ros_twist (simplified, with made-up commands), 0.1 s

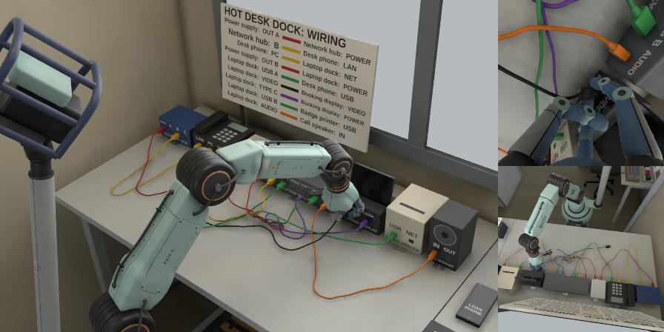R 621 -153 43, 29 4 -95, 96 0 30, 34, tips 0 29 102, 23 11 151, -8 19 145. Base. Camera -504 -883 1179, 59 56 -58, 65 -76 -7

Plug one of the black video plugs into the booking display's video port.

twist: {linear: {x: -0.002, y: -0.013, z: 0.002}, angular: {x: 0.00, y: 0.00, z: 0.16}}
gripper: {position: 0.019}
thumb: {thumb_x: 0.000, thumb_y: 0.000, thumb_z: 0.000}
index: {index_x: 0.000, index_y: 0.000, index_z: 0.000}
middle: {middle_x: 0.000, middle_y: 0.000, middle_z: 0.000}
cmd_vel: {linear: {x: 0.000, y: 0.000}, angular: {z: 0.00}}
